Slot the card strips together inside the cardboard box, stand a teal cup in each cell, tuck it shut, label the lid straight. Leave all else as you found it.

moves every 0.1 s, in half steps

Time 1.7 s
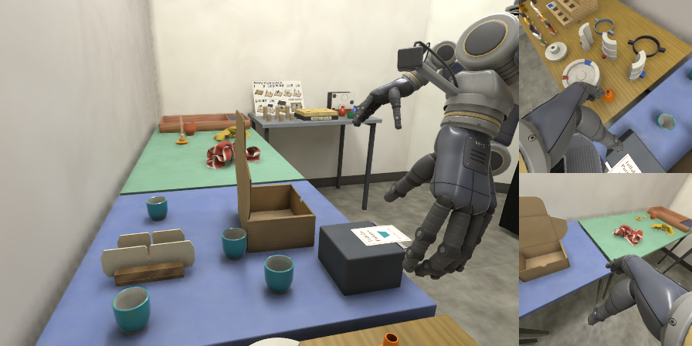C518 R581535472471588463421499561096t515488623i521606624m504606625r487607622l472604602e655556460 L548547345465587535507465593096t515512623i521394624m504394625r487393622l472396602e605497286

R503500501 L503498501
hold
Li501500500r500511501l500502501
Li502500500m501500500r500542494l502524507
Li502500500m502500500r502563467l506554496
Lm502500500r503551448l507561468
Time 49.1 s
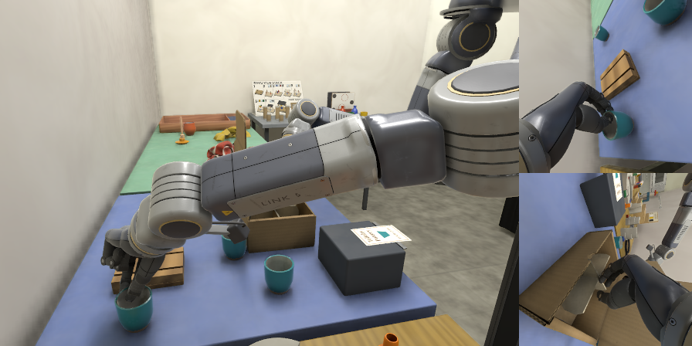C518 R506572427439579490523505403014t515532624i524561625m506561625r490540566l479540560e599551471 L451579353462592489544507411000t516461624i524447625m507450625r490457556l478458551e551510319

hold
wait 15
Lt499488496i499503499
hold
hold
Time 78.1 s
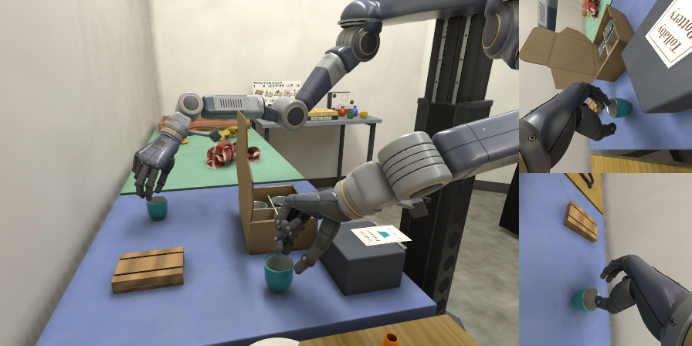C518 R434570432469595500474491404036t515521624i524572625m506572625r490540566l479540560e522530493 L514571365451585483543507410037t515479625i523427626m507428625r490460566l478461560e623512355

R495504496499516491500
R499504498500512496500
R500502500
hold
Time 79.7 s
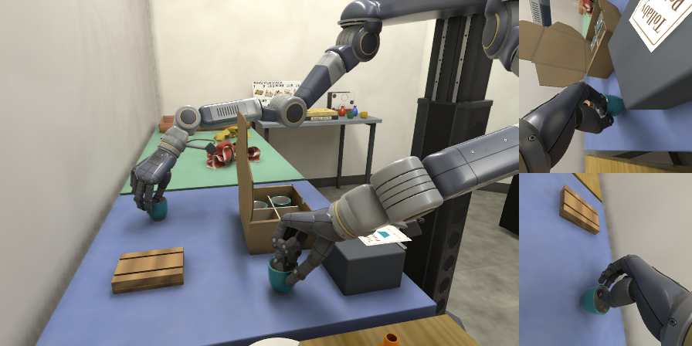C518 R432579432473596502465493407007t515536625i524559625m506556625r490540566l479540560e521528491 L513579364451585482543506410006t515464625i524446626m506440625r490460566l478461560e620516358

Rt500505500i500496500m500495500 Lt500496498i500503498m500502499
Rt500505500i500495500m500495500 Lt501490496i499504497m500506498r500499498l500499498
Rt500505500i500495500 Lt502484494i498506497m500509497r500500497l501500497
Rt500500499i500495500m500500499 Lt502483494m499509497r500500497l501499497
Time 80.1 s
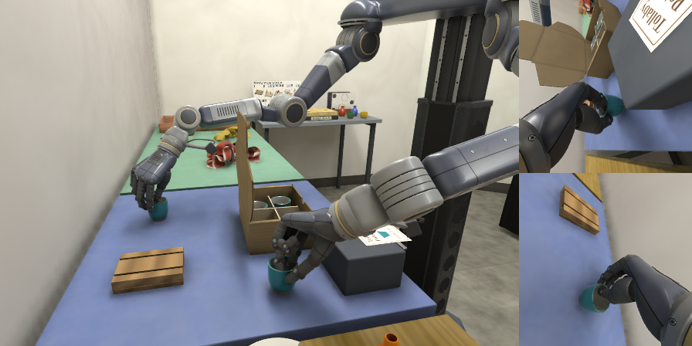C518 R432579432473596502465493407000t515539625i524554626m506552626r490540566l479540560e521528491 L513579364451585482543506410002t514462624i523448625m507442625r490460563l479461558e620516358

R501492502t500504499i500499500m500498499 L501492502t502484494i498507498r500500497l501499497
R503484505t500511496i499497498m500494497r500500498l500500499 L502482503r500500497e499486494
R509474516500498500500t501518494i498495497m499491496r500500497l500500497 L501466513r500500497l500500498e500478488
R518468531500496500500t501519493i498493497 L501454525i499508497r500500497l500500498e504472486
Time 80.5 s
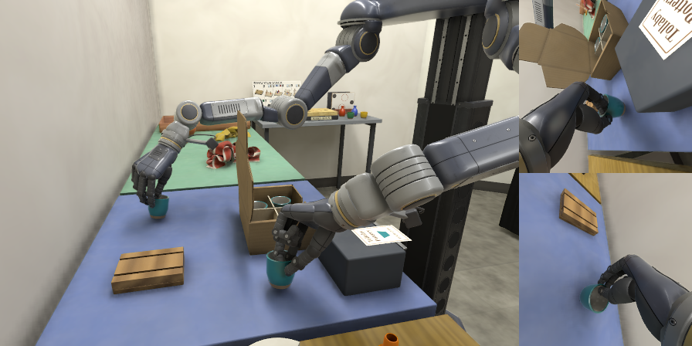C518 R433575434473596502466493406000t516541624i523554625m506551625r490540564l478540558e522529492 L513574366451585482543506410001t514461624i523448625m506443625r490460560l479460555e621513356

R527462547500492500500m499492496r500500497l501501497 L500442539500498500500e503466485
R535460556500488500500t501517493r500500497 L499436549r500499498l500499498e500460484
R543464561500486500500i498492497l501501498 L498438557e494456485
R552466565500482500500r500500497l500500498 L496442560e487452487
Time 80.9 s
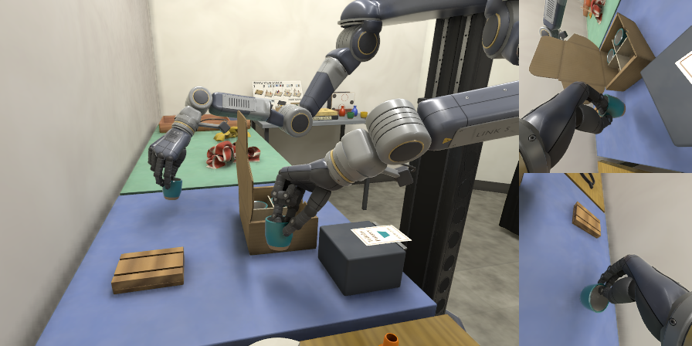C518 R441567446472596500474492404000t515542624i523554625m506551625r490540561l479541555e527537499 L512561376452585482544506411001t514461624i524448625m506443625r490459558l478459553e622505353

R562468566499480498500 L494450569501498502500r500499499l500499498e480452489
R569470566499480498500r500501497l500500498 L492458574e470452492
R576474567499480498500 L490472578500498500500
R580478565502482499500r500501498l500501498 L488484579t503486495r499499499
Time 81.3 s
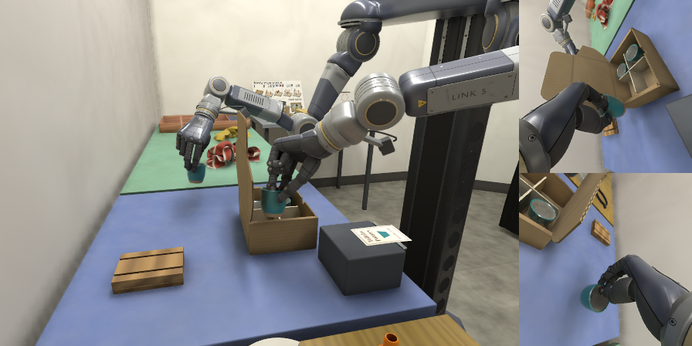C518 R456561460473596495489492401000t515542624i523554625m506551625r490541558l479541553e535545506 L510554392452585481546506411001t514461624i524448625m506443625r490458557l478458551e616493351

R583480558502482499500 L487496577503498501500
R587482549501480497500 L486506571e443466513
R589486541501480497500r500501499 L487510561500498500500e442466516
R590490531499480498500 L489510548e452482517
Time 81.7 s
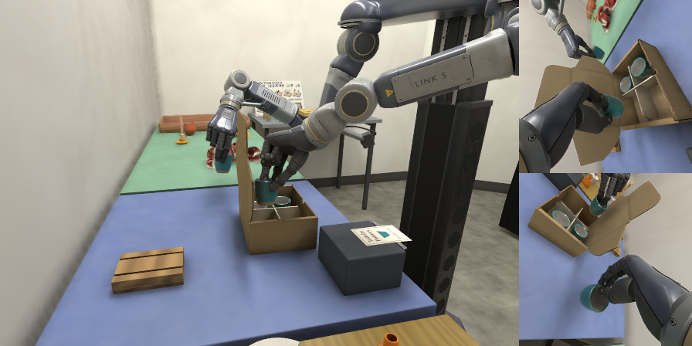C518 R475558470474596492503492400000t515542624i523554625m506551625r490542556l478542552e545550511 L507556407452586481547506412001t514461624i524448625m506443625r490458556l478458551e604485353

R590492519499480498500 L496506528e477498509
R588494508502482499500 L501500509e493502504
R583498500502484499500e544514504 Le498502501
R576498495499486498500
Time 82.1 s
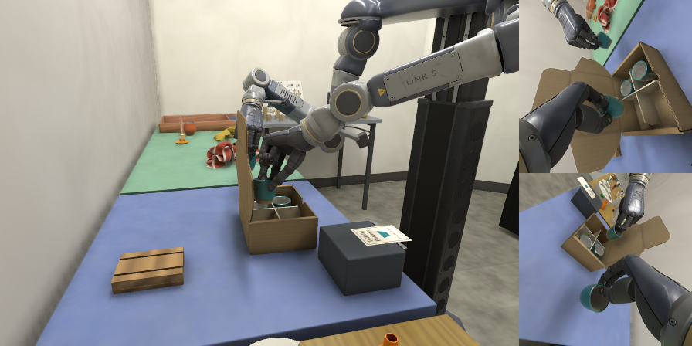C518 R491557471474596489514493401000t515542624i523554625m506551625r490542556l478542551e557553512 L506556409452585481547506412001t514461624i524448625m506443625r490458556l478458551e601484354

R563500493499490498500
R547498493500492500500 Lt503486495m499508496
R527500495
hold
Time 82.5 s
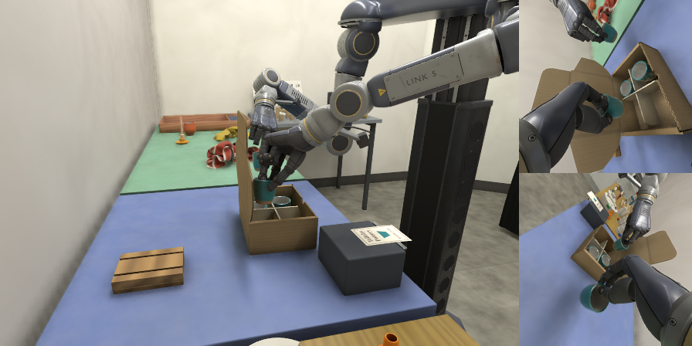C518 R502557470475596487520492402000t515542624i523554625m506551625r490542556l478542551e564555513 L506556409452585481547506412001t514462624i524448625m506443625r490458556l478458551e601484354

R503498501501500497500
Rt500516494r499501499l500500499
hold
hold
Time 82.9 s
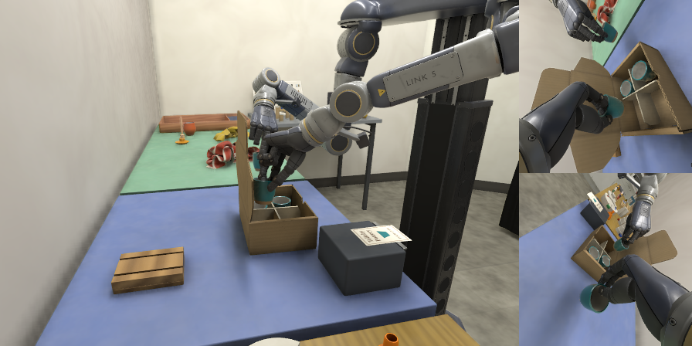C518 R502557470477596488520492402000t515541624i523554625m506551625r490543556l478542551e563555513 L506556409452586481547506412001t514462624i524448625m506443625r490458556l478458551e601484354

L501504502503500498500
L498510501505500497500
L496522500508500498500
L496536500508500498500
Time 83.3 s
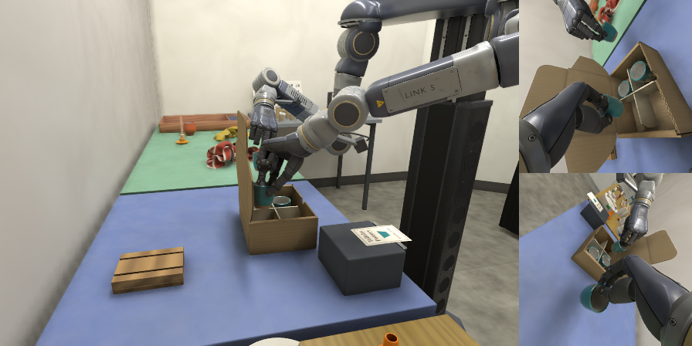C518 R502557470477596488520492402000t515541624i523554625m506551625r489543555l478542551e563555513 L505560409454587485547510412001t515462624i524448625m506443625r490458556l478458551e601489354

L498550501507500496500e501554509
L499558503505500497500e498554513
L501558502e503554512
L501550502e500542512
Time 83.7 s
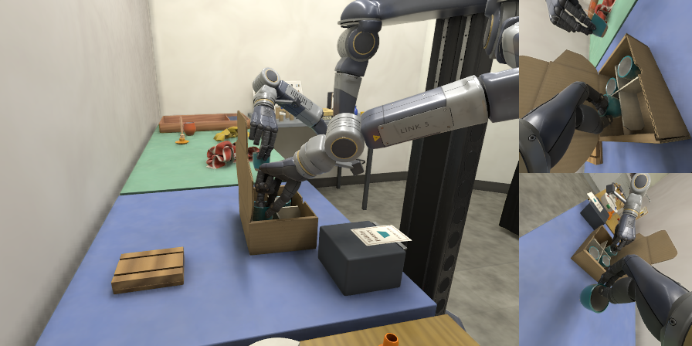C518 R502557470477596488520492402000t515541624i523554625m506551625r489543555l478542551e563555513 L505573409455589487547511413001t515462624i524448625m506443625r490458556l478458551e602501357

L501536502
L503524501
L503512501
L502504499
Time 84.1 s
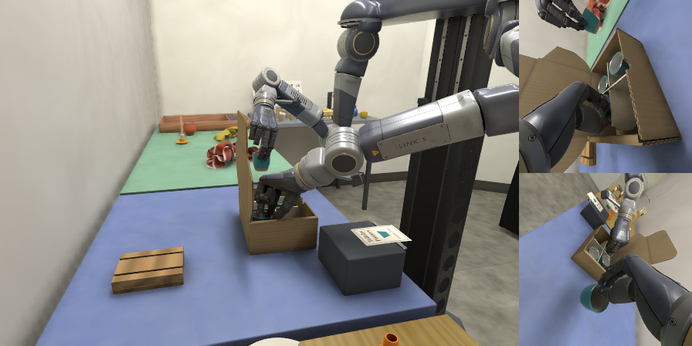C518 R502557470476596488520492402000t515541624i523554625m506551625r489543555l478542551e563555513 L505578409455589487547511413001t515462624i524448625m506444625r490458556l478458551e602506358

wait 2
L501498502
hold
Lt502490496i498506497m500506497
L501500502t501497499i499502499m500502499
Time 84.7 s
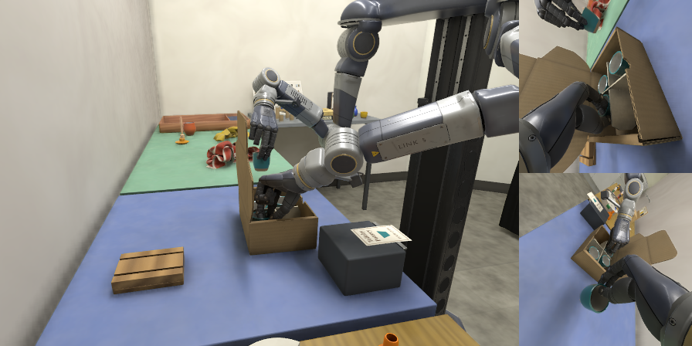C518 R502557470476596488520492402000t515541624i523554625m506551625r489543555l478542551e563555513 L505578409455589487547511413001t515462624i523448625m506444625r490458556l478458551e602506358

Lt500501500i500499500m500499500
Lt500502500i501498500m500497500
L504496502t500503500i500496500m500496500
R503498494 L504488502t500504500i500495500m500495500
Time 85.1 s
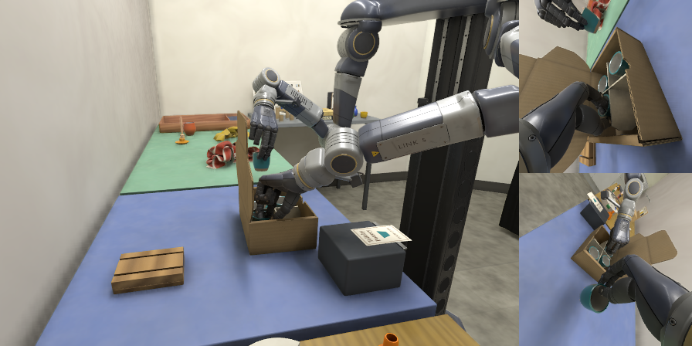C518 R502557470477596488520492402000t515541624i523554625m506551625r489543555l478542551e563555513 L505577409455589487547511413008t514465624i524445625m506440625r490458556l478458551e602506358

R507496484 L503478501t500512500i500485500m500488500r500500503l500502504
R512494477498498501500 L503464501t501513500i500484500m500488500r500501504l500501503
R515494470498496501500 L503450501r500502507l501502506e498462489
R518492459500496500500 L503444498502498499500m500497501r500501504l501500503e502458487
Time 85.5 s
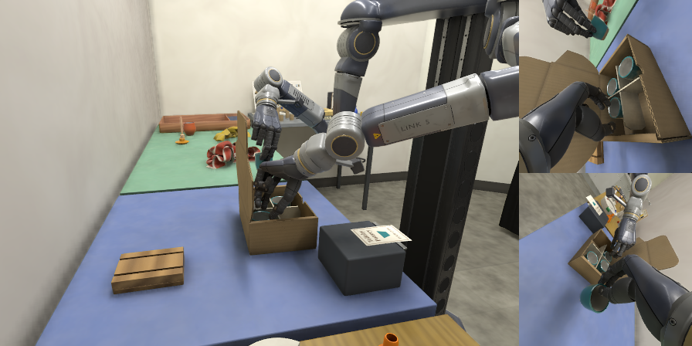C518 R504556464476596487522492403000t515541624i523554625m506551625r489543555l478542551e563555512 L505569409455589487547511413034t515478624i523429625m506428625r490459562l478460556e602500357

R519492454500496500500 L505446497506494499500r500499503l500500503e505460488
R521492446501496502500 L509456495511488496500r500500502l500500502e510472489
R524490437500494500500 L513468490515482494500r500500502e517482490
R524492435500494500500 L515480486519478493500e520488491
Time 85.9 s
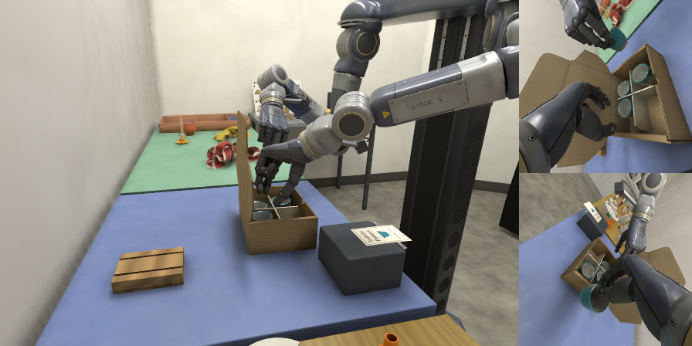C518 R509554451477596487526493404000t515541624i523554625m506551625r489543555l478542551e561555511 L507561407460591491557517420036t515479624i523428625m506428625r490459564l478460558e604493354

R524494435498494501500 L519490484524476493500r500500501l501500501
R523494433498494501500 L519494482525474492500r500501501
R523496433500494500500t499516493 L519496482524472490500
R523498433500494500500 L518494483523472491500r500501501l500501501
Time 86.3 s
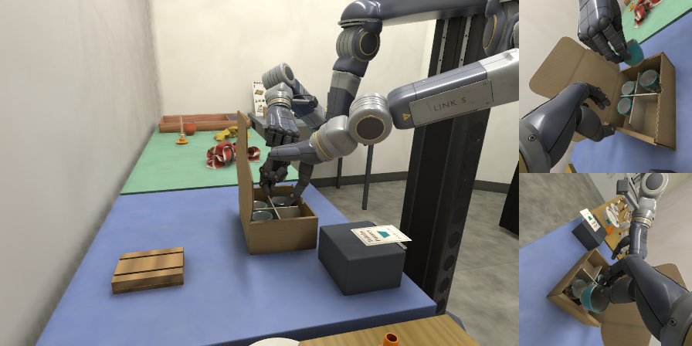C518 R513554436478596486530493405000t515541624i523554625m506551625r489543555l478542551e557554508 L511560403467594501573527437036t515479624i523428625m506428625r490460566l479460559e610492352

R522500434498494501500 L519494482523472491500
R522502434498496501500 L520494483524472490500
R521504437498496501500 L518494483524474490500e518482494
R519504442498494501500 L519496482524474490500e516480495
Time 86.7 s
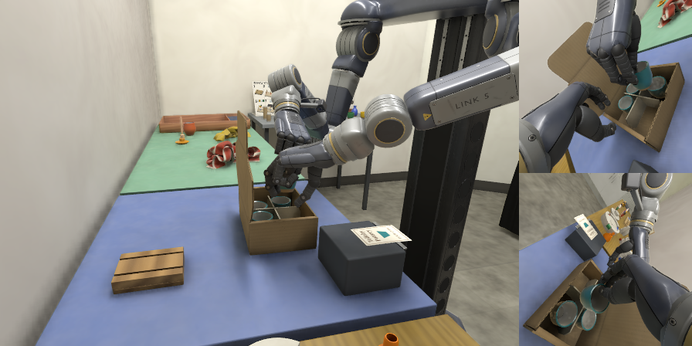C518 R518555421478596485533493406000t515541624i523554625m506551625r489543555l478542551e553552503 L515559399472595512586531459036t515479624i523428625m506428625r490460566l478461560e615487350

R517504450 L519496482523472491500e514478496
R513504460500496500500 L517494481523472491500e514478496
R510502466 L518494483524474493500e510474497
R508500474 L517496485521476492500e508480498
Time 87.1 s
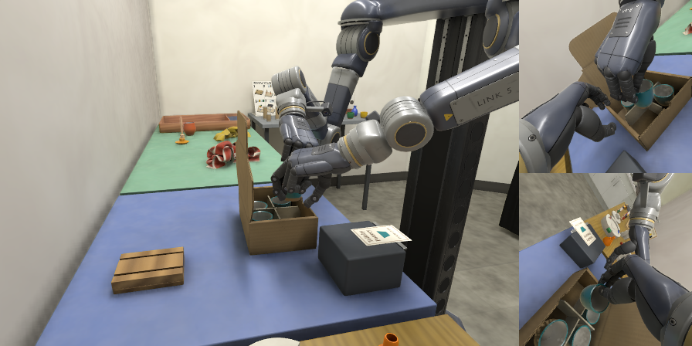C518 R520556412478596484536493407000t515541624i523554625m506551625r489543555l478542551e550550499 L519558395474594524594530483036t515479624i523428625m506428625r490460566l478461560e618481349

R506500483498498501500e498494497 L513496487517480493500e506484499
R505500492e497500495 L508496493511486496500e503490501
Re499504494 L505498497506492499500e500494500
hold
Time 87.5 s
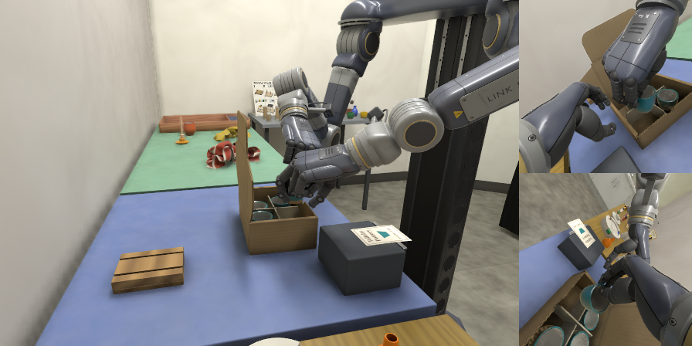C518 R521556410478596484536493407000t515541624i523554625m506551625r489543555l478542551e550550497 L521557393474592529596528494036t515479624i523428625m506428625r490460566l478461560e619478349

L502498503502500499500
hold
hold
R500504504502500499500
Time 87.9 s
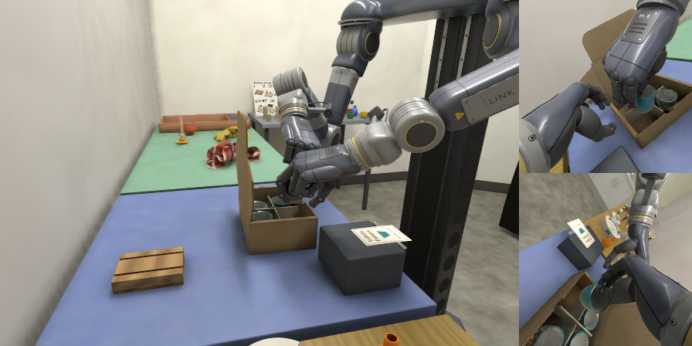C518 R521556410478596484536493407000t515541624i523554625m506551625r489543555l478542551e550550497 L521557393475592530596528494036t515479624i523428625m506428625r490460566l478461560e621480349

R499512505506500499500
R498524504507500500500
R498538504507500500500
R498552504507500500500
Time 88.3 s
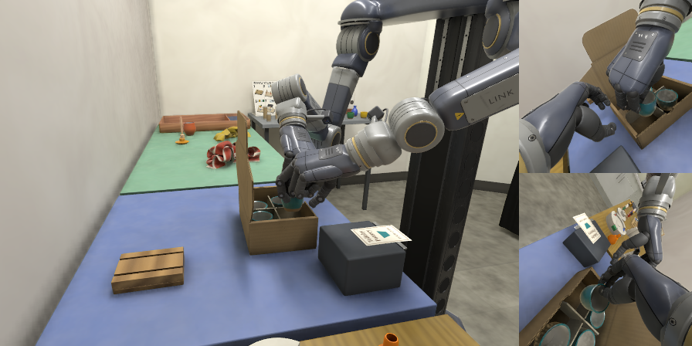C518 R520563411478597489536498407000t515541624i523554625m506551625r489543555l478542551e550550498 L521557393475592530596528494036t515479624i523428625m506428625r490460566l478461560e621480349

R499558503
R501556502
R502550503
R502536503
